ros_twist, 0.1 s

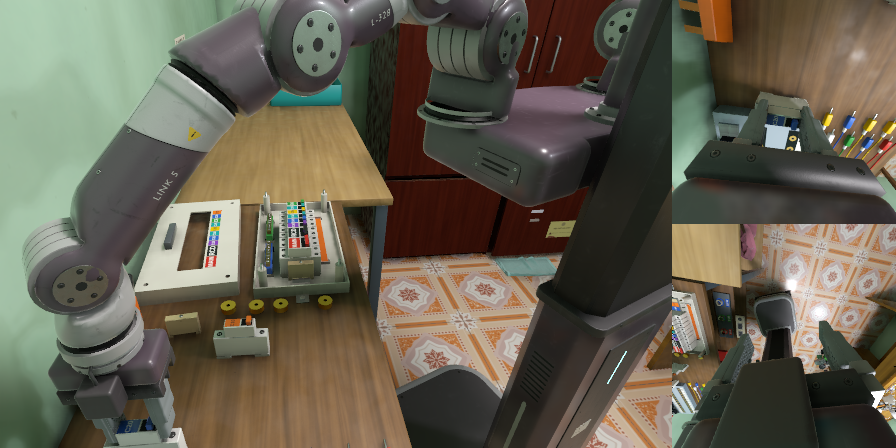R 386 -143 371, 0 0 -100, 0 -100 0, 94. L -41 697 77, 0 -1 -100, -37 -93 1, 44. Base. Camera -372 630 502, 75 -40 -52, -46 -89 2

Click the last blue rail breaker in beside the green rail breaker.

right_twist: {linear: {x: 0.000, y: 0.000, z: 0.000}, angular: {x: 0.00, y: 0.00, z: 0.00}}
right_gripper: {position: 0.094}
left_twist: {linear: {x: 0.069, y: -0.056, z: 0.174}, angular: {x: 0.00, y: 0.00, z: 0.00}}
left_gripper: {position: 0.034}
cmd_vel: {linear: {x: 0.000, y: 0.000}, angular: {z: 0.00}}
